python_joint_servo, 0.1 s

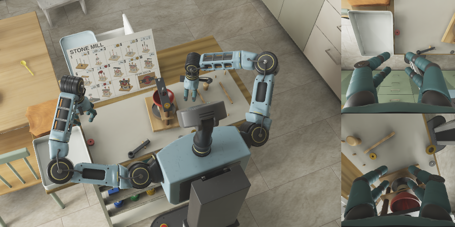R joints 129 35 -126 107 -62 72 86, 445 -139 158, 0 1 -100, -88 48 1, 41, tips 19 -29 131, 19 28 131, -19 29 131, -19 -29 131. L joints 122 73 -91 103 -73 116 -56, 402 359 300, 0 -1 -100, 0 -100 1, 31, tips 19 23 131, 19 -24 131, -19 -24 131, -19 24 131. Torso joints 715. Base. Camera -532 362 1649, 51 -21 -83, -37 -93 1
right.servo_j([2.250, 0.616, -2.193, 1.869, -1.082, 1.256, 1.500])
right.gripper.move(0.041)
right.move_thumb(0.019, -0.029, 0.131)
right.move_index(0.019, 0.028, 0.131)
right.move_middle(-0.019, 0.029, 0.131)
right.move_ring(-0.019, -0.029, 0.131)
left.servo_j([2.132, 1.272, -1.593, 1.801, -1.266, 2.020, -0.970])
left.gripper.move(0.031)
left.move_thumb(0.019, 0.023, 0.131)
left.move_index(0.019, -0.024, 0.131)
left.move_middle(-0.019, -0.024, 0.131)
left.move_ring(-0.019, 0.024, 0.131)
torso.move(0.715)
base.move(0.000, 0.000, 0.000)

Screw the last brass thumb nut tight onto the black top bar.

right.servo_j([2.094, 0.620, -2.217, 1.720, -1.184, 1.214, 1.112])
right.gripper.move(0.042)
right.move_index(0.019, 0.029, 0.131)
left.servo_j([2.131, 1.271, -1.593, 1.799, -1.267, 2.020, -0.971])
left.gripper.move(0.032)
left.move_thumb(0.019, 0.024, 0.131)
